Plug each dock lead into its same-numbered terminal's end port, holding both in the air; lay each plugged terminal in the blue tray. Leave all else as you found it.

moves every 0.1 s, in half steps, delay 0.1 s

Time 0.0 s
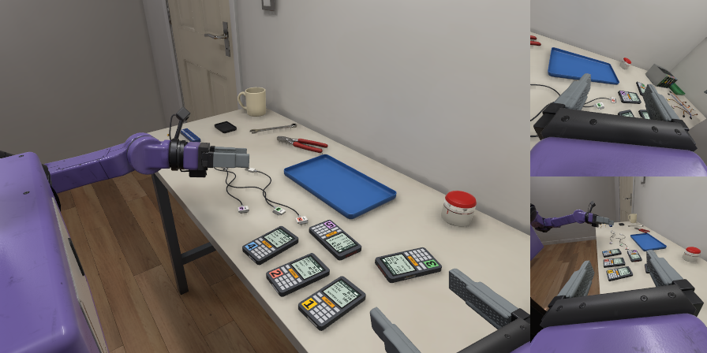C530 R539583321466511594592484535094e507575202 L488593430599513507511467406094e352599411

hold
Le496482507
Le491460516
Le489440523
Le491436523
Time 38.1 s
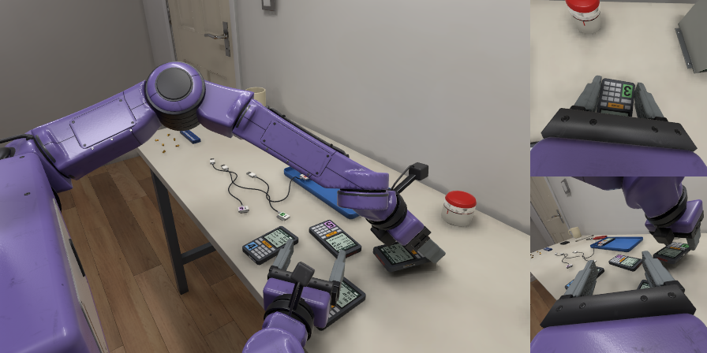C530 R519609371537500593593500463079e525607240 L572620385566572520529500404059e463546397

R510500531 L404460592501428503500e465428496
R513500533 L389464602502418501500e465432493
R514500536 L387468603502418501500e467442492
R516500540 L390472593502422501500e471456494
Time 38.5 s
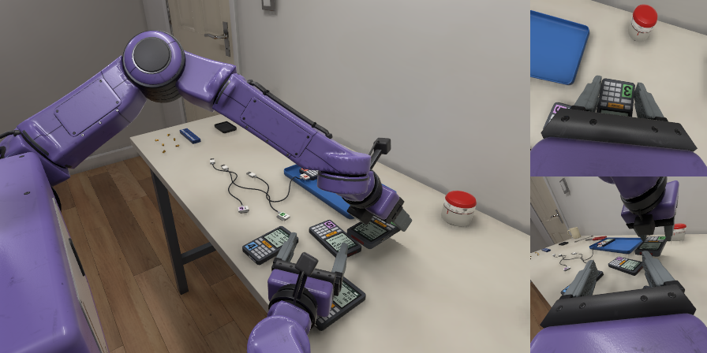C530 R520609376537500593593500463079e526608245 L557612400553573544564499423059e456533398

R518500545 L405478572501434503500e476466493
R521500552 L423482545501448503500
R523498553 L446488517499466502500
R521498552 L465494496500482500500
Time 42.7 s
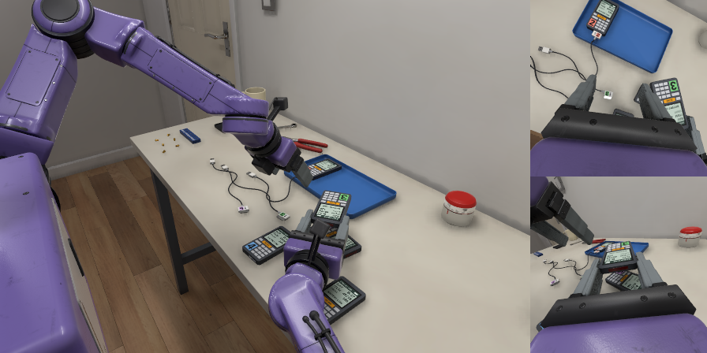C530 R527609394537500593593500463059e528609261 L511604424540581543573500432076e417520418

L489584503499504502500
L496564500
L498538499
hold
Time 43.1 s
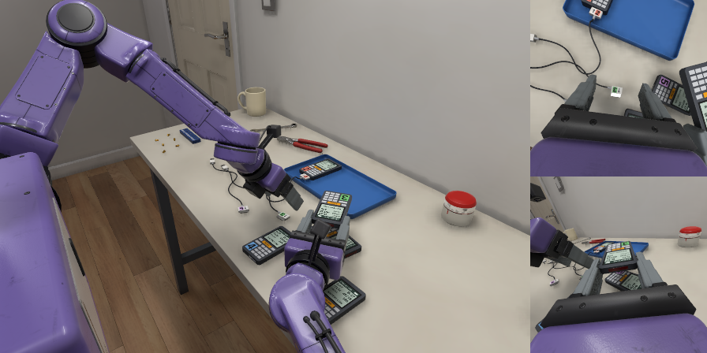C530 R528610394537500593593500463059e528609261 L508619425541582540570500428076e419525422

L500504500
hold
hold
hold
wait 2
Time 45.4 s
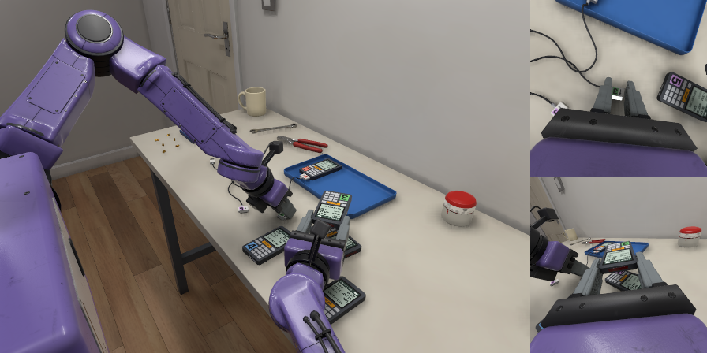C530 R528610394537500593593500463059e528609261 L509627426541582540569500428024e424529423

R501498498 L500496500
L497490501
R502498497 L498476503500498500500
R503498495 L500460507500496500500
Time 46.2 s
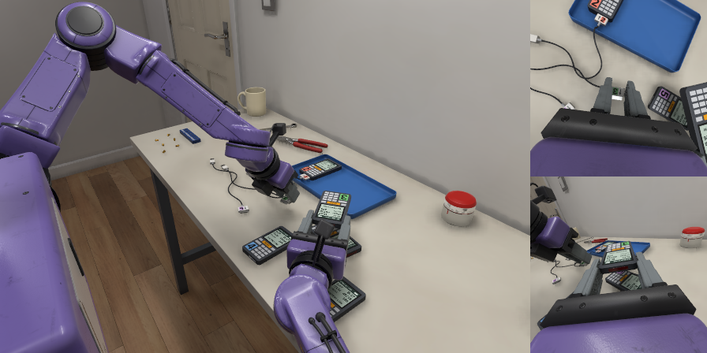C530 R527609394532500595595500468059e528608260 L512617430535582545578500438024e423526421

R481500540500474500500 L580444533500426500500
R481500540500478500500 L567458512501436498500
R485498530501484498500 L545474491501456498500
R492498518 L520488477501476498500
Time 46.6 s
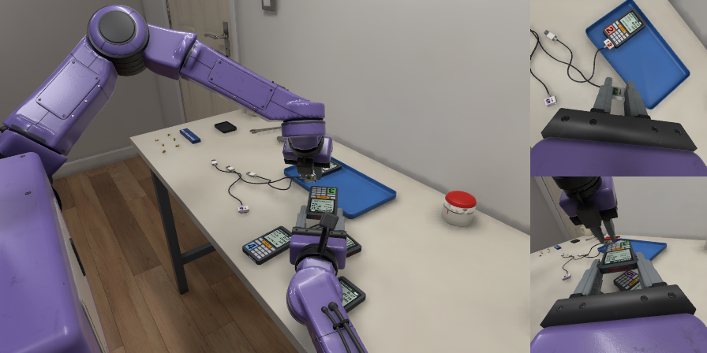C530 R525610400518501598598500482059e529606263 L525608435513582555597501476024e440527411

L505496475501490498500
L498502480
L496502486
hold
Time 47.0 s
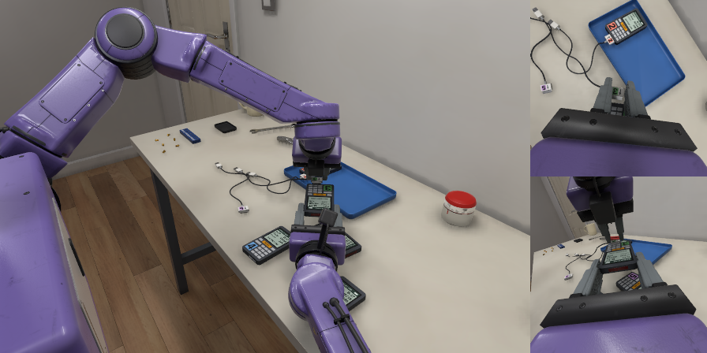C530 R524610402516500599599499484059e529606265 L526607431510582557599500483024e445527407

hold
L500498500
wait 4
L501500498
L502500497498502499500
L501502494
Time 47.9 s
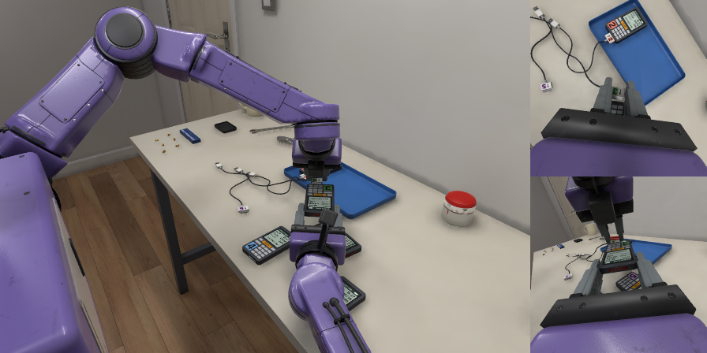C530 R524610402516500599599499484059e529606265 L526607430510582557599500483024e445527407

L498500492e499494495
L497500489498502499500
L496500486495502501500
L496500484492500502500
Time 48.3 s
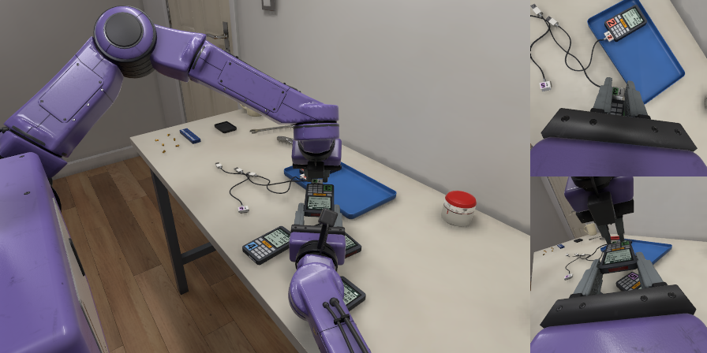C530 R524610402516500599599499484059e529606265 L526607429511582556598499482024e445526406

L497500482490500501500
hold
L499500486
hold
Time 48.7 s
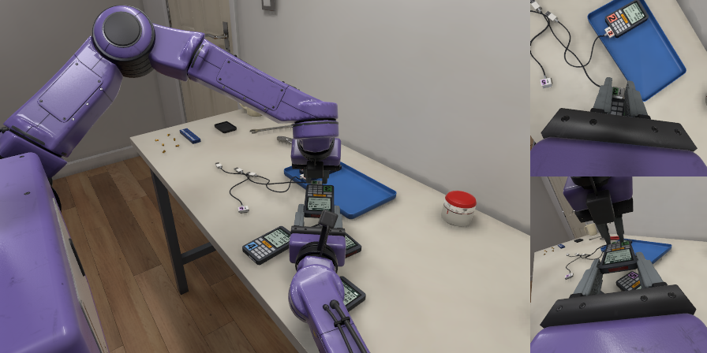C530 R524610401516500599599499484059e529606264 L526607428511584553598499482024e444527407

hold
R500498507
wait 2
L499500486
L498500483495500501500
L496500479
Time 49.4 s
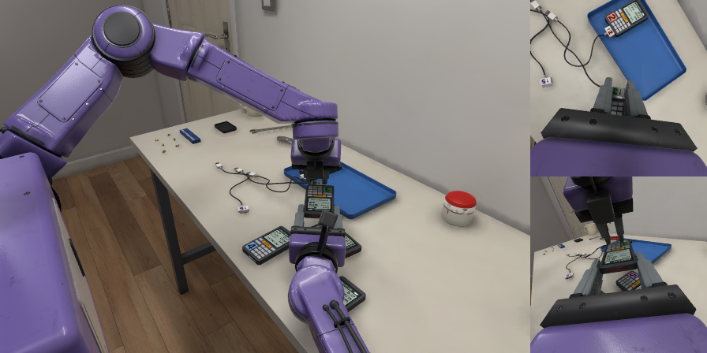C530 R524610401516500599599499484059e529606264 L526607428511584553598499482024e444527407

R502498508502500501500 L497498477
R501498510 L499498478495502501500
L498500483
L500500493497502501500
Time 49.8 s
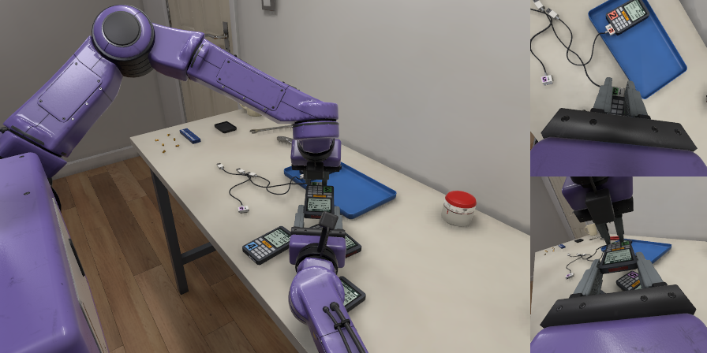C530 R524610400516500599599500484059e529607263 L526607427510584553598499482024e444526407

L501498503503502499500
L504496509505500499500
L503496511508500498500
L502498508
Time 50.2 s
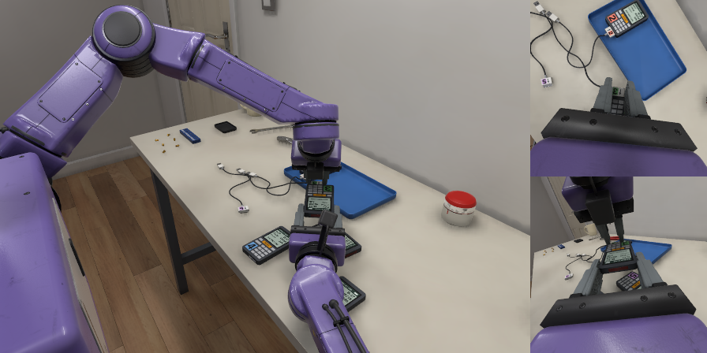C530 R524610402516500599599499484059e529607264 L526607428510583555598500482024e444526406

hold
hold
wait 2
L501498503501502498540
L501498503501502498540
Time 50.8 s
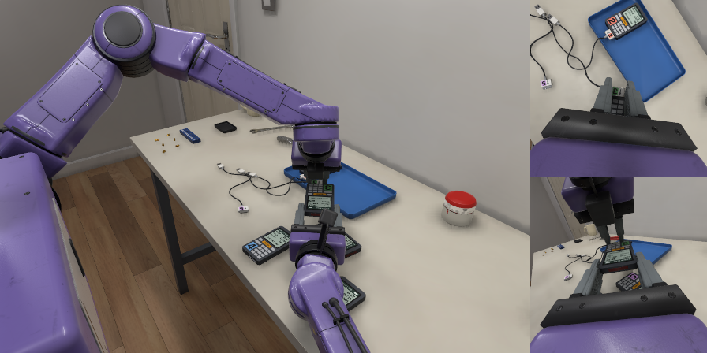C530 R524610402516500599599499484059e529607265 L526607428510582556598500482024e445526406

L501498503500500500540
L500500500500500500525
L500500500
hold
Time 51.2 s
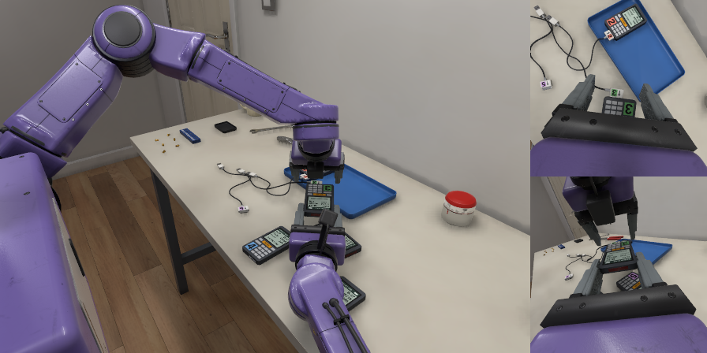C530 R524610402516500599599500484059e529607265 L526607429511582556598499482080e445526406

L501498498
L505498491503500499500
L508498479508498498500
L505502464517498498500
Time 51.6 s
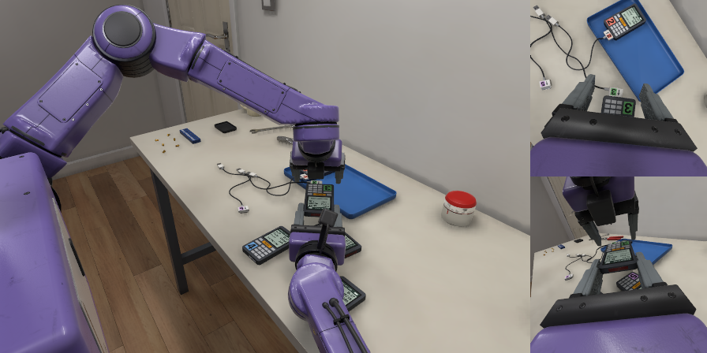C530 R524610402516500599599500484059e529607265 L527607428511582557598499482080e445526406

L500504456523498497500
L496504459523498497500
L494504471515498497500
L497502485
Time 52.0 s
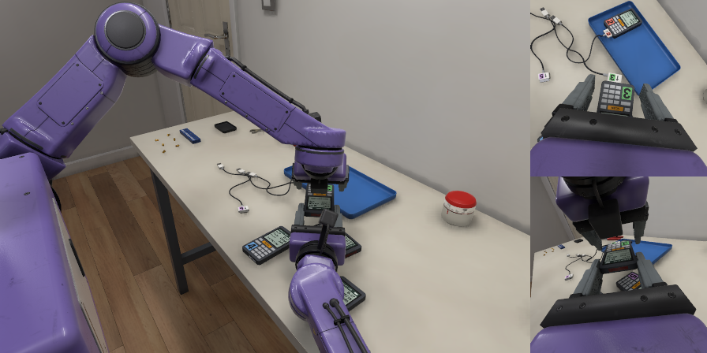C530 R524610402516500599599500484059e529607265 L527607421512574567599500483080e449525399

L499502495503500499500
hold
hold
hold
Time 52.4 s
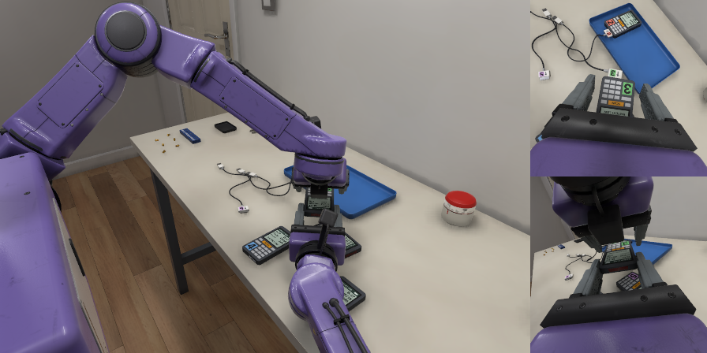C530 R524610402516500599599500484059e529607265 L527608420512572568599499483080e450524397

L500498500500500500460
L500498500500500500460
L500498500500500500460
L500500500500500500490
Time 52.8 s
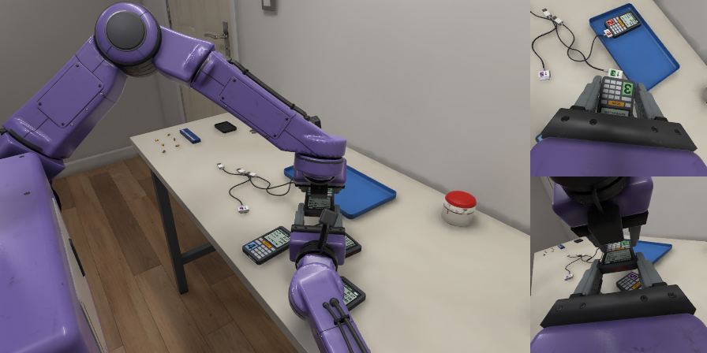C530 R524610402516500599599500484059e529606265 L527608420512572568599500483059e450524397

L500500500500500500490
L500500500500500500490
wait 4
R498498499500500500521
hold
hold
hold
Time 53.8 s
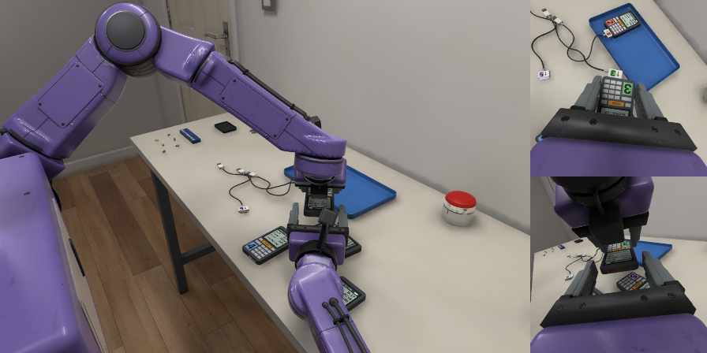C530 R524609402516500599599500484080e529606265 L527608420512572568599500483059e450525397

R500500496 L499498502
R499500490 L500498504
R497500477 L501498510
R493500464 L504500516500502500500
R491500455 L511502532499510502500
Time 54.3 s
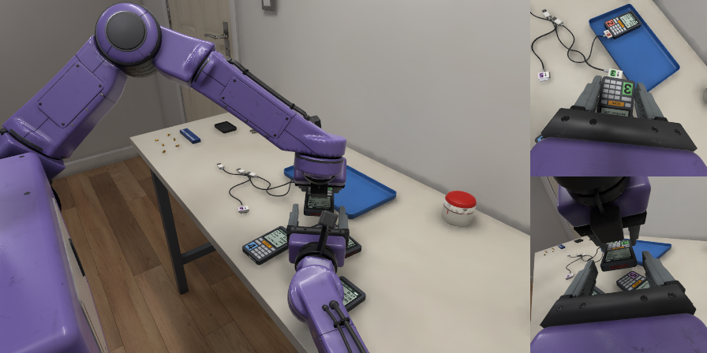C530 R524610400516500599599500484080e529606263 L527608421512572568599500483059e450525397

R491498455 L523504553500520500500
R493500464 L537506575500536500500
R495500476 L551510595500554500500
R497500489 L562512608500568500500
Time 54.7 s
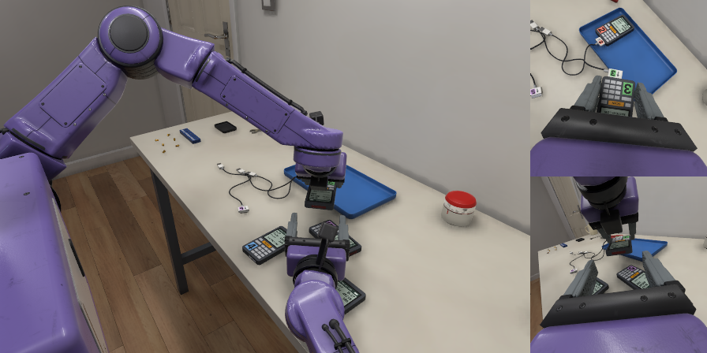C530 R522609392516500599599500484080e529606256 L531609429519572567596500472059e448527402

L569514615498576499500e460550583
L569518612499576497500
L561524601499570497500
L546532580502556497500
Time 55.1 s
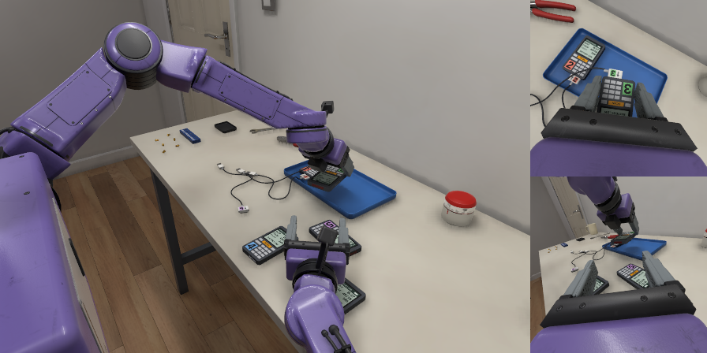C530 R522610391516500599599500484080e529606254 L543612449545573552576500435059e442535416

L529534557502538497500
L518532533501522498500
R499498497 L508526514
L503516502
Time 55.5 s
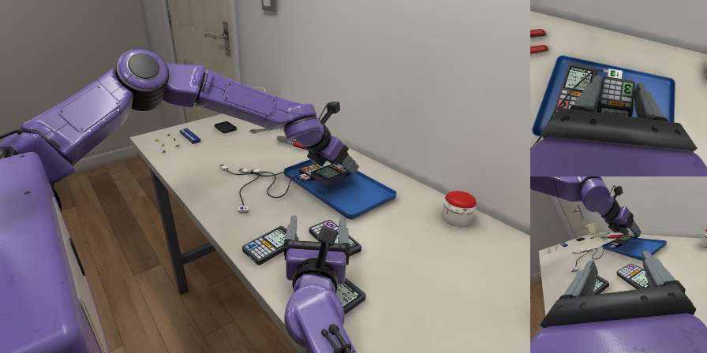C530 R522610391516500599599500484080e529606254 L549618461558572538555500417059e441547424

L501508498
hold
R500500500
hold
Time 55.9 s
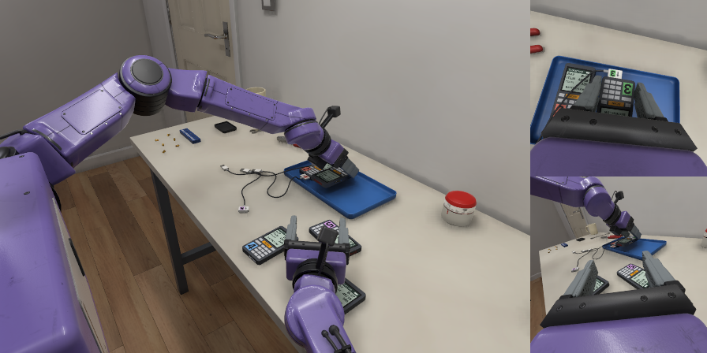C530 R522609391516500599599500484080e529606254 L550620461558572537554500416059e441549424

hold
hold
hold
L498502499
L498506499
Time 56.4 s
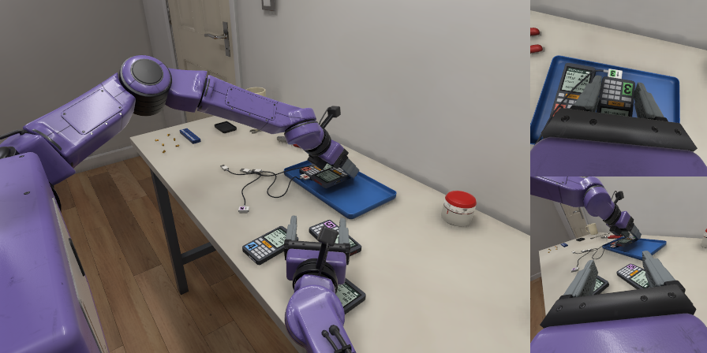C530 R522610391516500599599500484080e529606254 L550620461558572537554500416059e441549424

L498514499
L500520500
L500524500
L498522499
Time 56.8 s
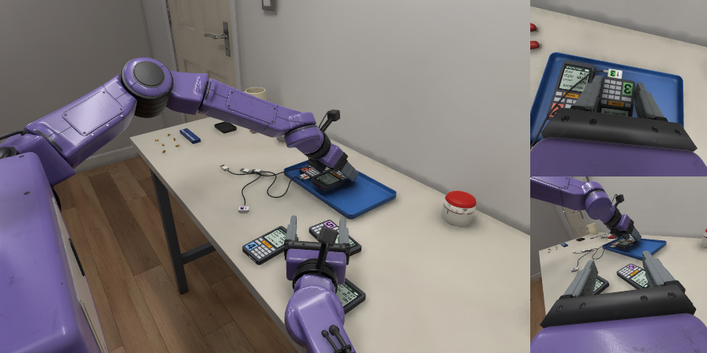C530 R522610391516500599599500484080e529606254 L550623461558572537554500416059e442550424

L498518499
L499512497
hold
hold
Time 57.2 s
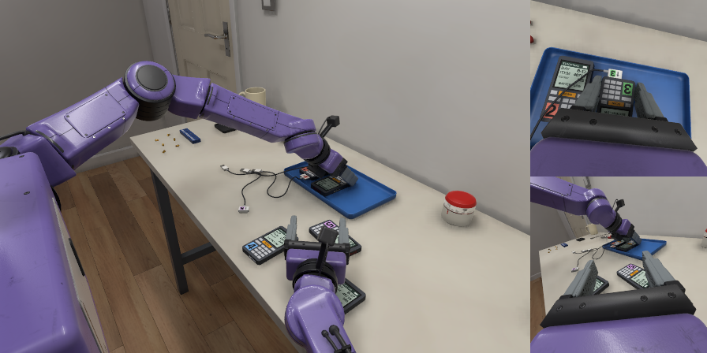C530 R522609391516500599599500484080e529606254 L550626461558572537554500416059e443552424

L498502499
hold
L500502500500500500500
hold
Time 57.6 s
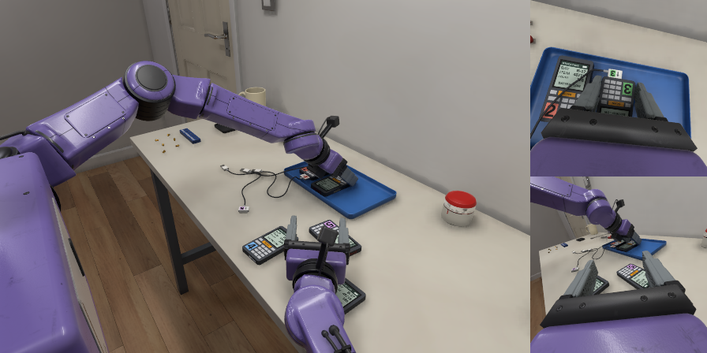C530 R522609391516500599599500484080e529606254 L549626461559572537554500416059e442552424

hold
hold
R500500500500500500496 L500502500500500500510
L500502500500500500509
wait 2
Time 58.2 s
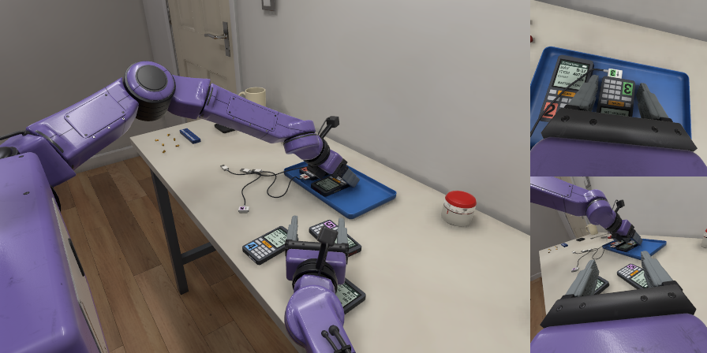C530 R522609391516500599599500484076e529606254 L549627461559572537554500416069e443552424

L500494500
L500488500
R500500500500498500500 L498476499500502500500
R502500501498498499500 L495464497500506500500
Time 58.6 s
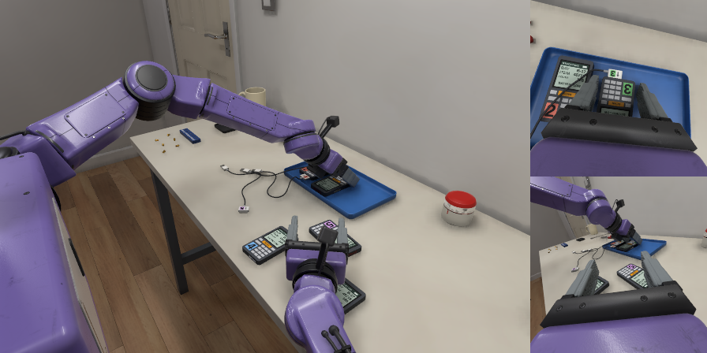C530 R522609391516500599599500484076e529606254 L550626461559572537554500416068e442552424

R503502502493494500500 L484456491499518502500
R504504505487490502500 L470458485499534502500
R508506510480484502500 L450468475498554503500
R511510513473480503500 L432480465498572503500
